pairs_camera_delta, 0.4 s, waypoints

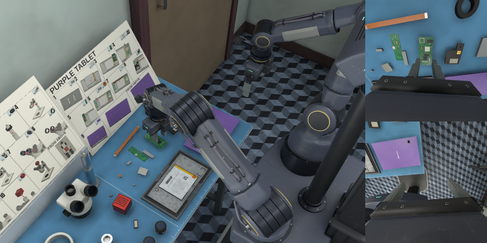R 249 -136 1539, -2 60 80, 55 -67 51, 110. L -84 51 1596, -1 60 80, 70 -56 43, 30. Base. Camera 2161, 2 -60 -80

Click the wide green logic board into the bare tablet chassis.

R: position x=+0 y=+0 z=+0 | L: position x=-5 y=+13 z=+23 rotation rx=+0.4 ry=-2.3 rz=-2.7 | base forward=+0 left=+0 turn_left=+0.0
